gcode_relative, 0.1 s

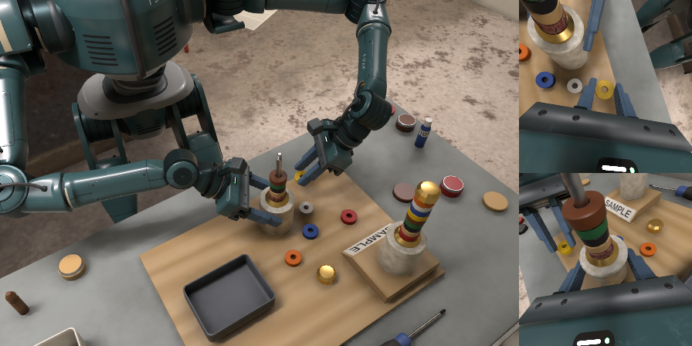R 448 167 70, 34 78 -53, 92 -40 1, 71. L 392 262 68, -19 -54 -82, -95 32 0, 33. Base. Camera 932 -81 784, -60 27 -75, 40 92 0

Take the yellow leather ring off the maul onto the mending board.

T1 G91 G1 X0.0 Y0.0 Z0.0 A0.0 B0.0 C0.0 S61.6
T2 G91 G1 X0.0 Y0.2 Z-10.4 A0.0 B0.0 C0.0 S0.6
